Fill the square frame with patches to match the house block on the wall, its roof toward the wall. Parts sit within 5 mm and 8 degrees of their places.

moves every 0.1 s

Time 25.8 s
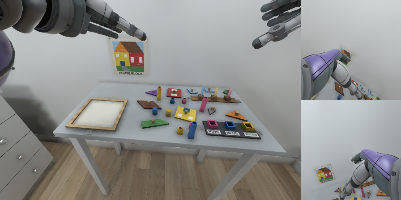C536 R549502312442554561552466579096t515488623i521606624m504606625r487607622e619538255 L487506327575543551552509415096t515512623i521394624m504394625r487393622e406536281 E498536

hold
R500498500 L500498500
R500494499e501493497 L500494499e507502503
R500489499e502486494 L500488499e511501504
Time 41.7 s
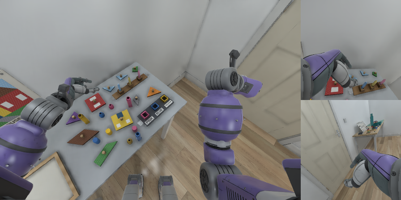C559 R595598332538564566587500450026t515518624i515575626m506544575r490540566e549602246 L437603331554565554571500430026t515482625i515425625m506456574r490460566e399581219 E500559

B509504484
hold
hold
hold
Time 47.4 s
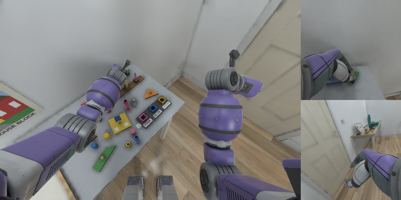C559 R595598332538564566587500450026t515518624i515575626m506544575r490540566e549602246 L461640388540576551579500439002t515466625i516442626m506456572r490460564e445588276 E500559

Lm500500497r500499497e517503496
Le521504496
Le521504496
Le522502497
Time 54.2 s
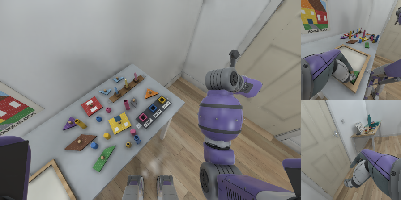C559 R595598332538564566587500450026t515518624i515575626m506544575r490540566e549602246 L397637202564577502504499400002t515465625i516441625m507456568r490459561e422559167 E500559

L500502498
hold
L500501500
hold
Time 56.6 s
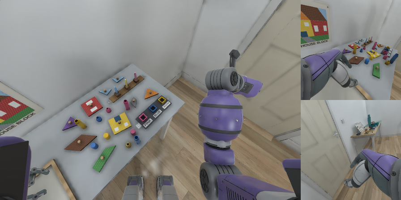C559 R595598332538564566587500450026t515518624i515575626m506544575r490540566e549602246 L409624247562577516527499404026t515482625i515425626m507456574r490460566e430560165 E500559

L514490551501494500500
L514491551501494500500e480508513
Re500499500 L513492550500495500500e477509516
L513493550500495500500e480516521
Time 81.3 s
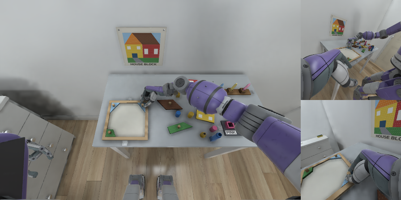C559 R490638330447571454434499575005t516531625i516557626m506544568r490541561e575580280 L411611257566564462451499413027t515482625i515425626m507456574r490460566e388551193 E500559

R500500500t500498500i500502500
R500498500t500497500i500503500
R500494500499500500500t500493500i499510500m500500502r500499502
R502490500498501501500t500489499i499515499r500499503
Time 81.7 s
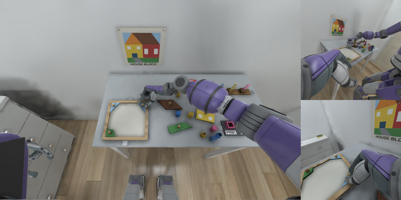C559 R490637329447571454434500575014t516525625i516564626m506544570r490541562e576579280 L411611257566564462451499413027t515482625i515425626m507456574r490460566e388551193 E500559

R508488497499504502500t500489499i499514499m500500502r500499504
R515487493500508501500t499494500m500500502e528492490
R523488488499513500500t500499500m500500502r500500502e538488484
R528489486499517501500t500501500m500500503e542486478
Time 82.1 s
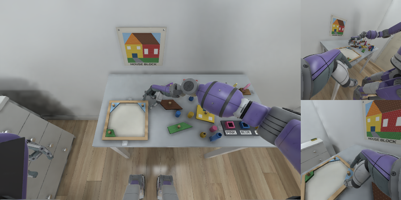C559 R498632326440571462446500584027t515518624i515575625m506544572r490540566e587576276 L411611257566564462451499413027t515482625i515425626m507456574r490460566e388551193 E500559

R535490484500519501500
R539489484500519501500
R543487484499518501500
R547487483499518501500
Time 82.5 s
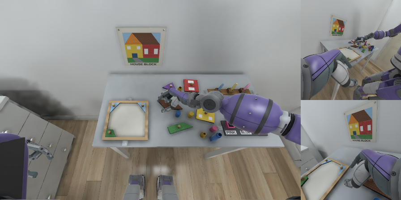C559 R515626320431570481472499596026t515518624i515575625m506544574r490540566e606567263 L411611257567564462451499413027t515482625i515425626m507456574r490460566e388551193 E500559

R549487484499518501500
R550488485499518501500
R551490487500518501500
R550491488500517501500
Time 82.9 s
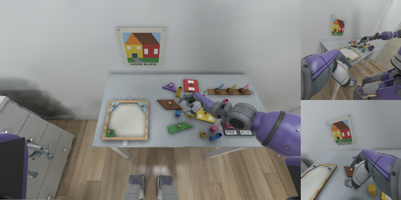C559 R537621315428569500499499600026t515518624i515575625m506544574r490540566e617561241 L411611257567564462451499413027t515482625i515425626m507456574r490460566e388551193 E500559

R549492490500516501500
R547494492500515500500
R549496493499516500500
R551496494499517501500
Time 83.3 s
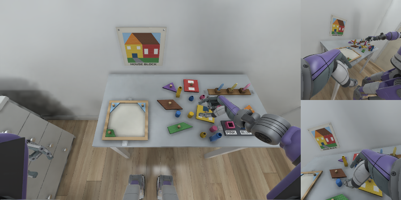C559 R558618312429569516522500598026t515518624i515575625m506544574r490540566e621553224 L411611257567564462451499413027t515482625i515425626m507456574r490460566e388551193 E500559

R554498495500517501500
R556501496500518500500
R555504498500519500500
R555507499500520500500
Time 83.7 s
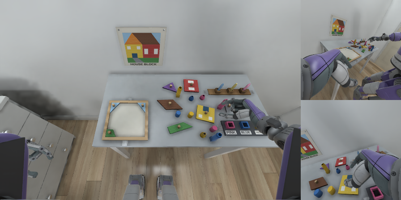C559 R581618311435568534546500589026t515518624i515575625m506544574r490540566e619551211 L411611257566564462451499413027t515482625i515425626m507456574r490460566e388551193 E500559

R550509501500520501500
R547512503500520501500
R541515505500520500500
R535517507500520500500
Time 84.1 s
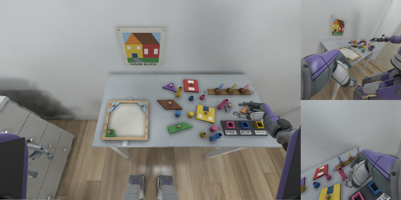C559 R599622313445567549567500574026t515518624i515575625m506544574r490540566e612560203 L411611257566564462451499413027t515482625i515425626m507456574r490460566e388551193 E500559

R527519510500520500500e467545496
R520522512500519500500
R511522513500516500500
R502520513500510500500
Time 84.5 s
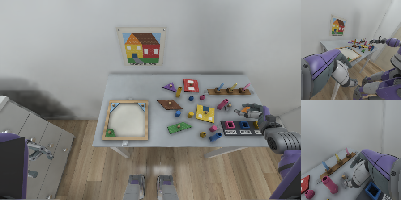C559 R609632319461567563585501552026t515518624i515575625m506544574r490540566e597579204 L411611257566564462451499413027t515482625i515425626m507456574r490460566e388551193 E500559

R498512510500505500500
hold
hold
hold
hold
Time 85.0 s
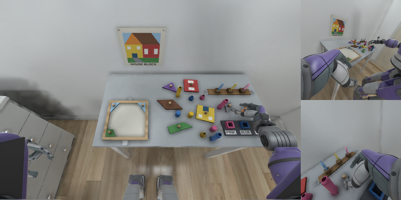C559 R608634321463567564587501550026t515518624i515575625m506544574r490540566e593584206 L411611257566564462451499413027t515482625i515425626m507456574r490460566e388551193 E500559

hold
R498504504501500499500t500505500i500496500
R495508508
R493511511i500496500
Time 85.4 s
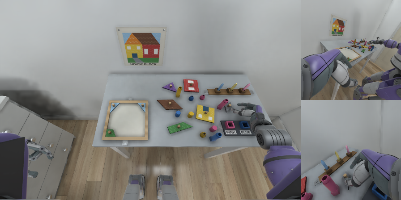C559 R607636323463567565587500550021t515523624i515572625m506544574r490540566e591586208 L411611257566564462451499413027t515482625i515425626m507456574r490460566e388551193 E500559

R493511511t500503500i500496500
R495509509t500503500i500496500
R497506506t500503500i500496500
R498505504t500504500i500496500
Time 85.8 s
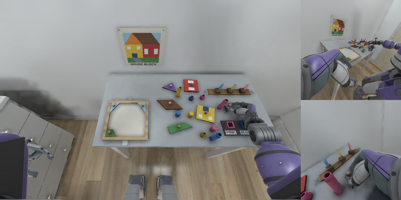C559 R605640327463567565587499550015t516526624i515568625m506544574r490540566e588589212 L411611257566564462451499413027t515482625i515425626m507456574r490460566e388551193 E500559

Ri500496500
R499501501t500504500i500496500
Rt500504500i500496500
R500500500t499504500i500496500
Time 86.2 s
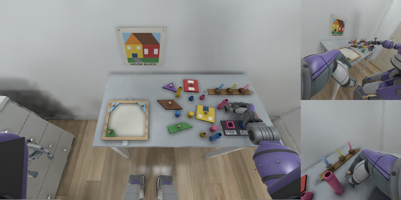C559 R605640327463567565587499550009t516530624i516563625m506544574r490540566e588590213 L411611257566564462451499413027t515482625i515425626m507456574r490460566e388551193 E500559

Rt499504500i500496500
Rt499504500i500495500
Rt500504500i500495500
R500499500t500502500i500497500
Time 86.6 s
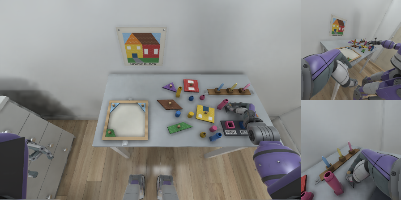C559 R605640327463567565587499550003t515534625i516559626m506544574r490540566e588589213 L411611257566564462451499413027t515482625i515425626m507456574r490460566e388551193 E500559

R500494500t501504499i501496499m500500499r500500499
R500488500i501496498m500500497r500500497
R503479500t501506498i501494498
R506470500500499500500m500500497r500500497
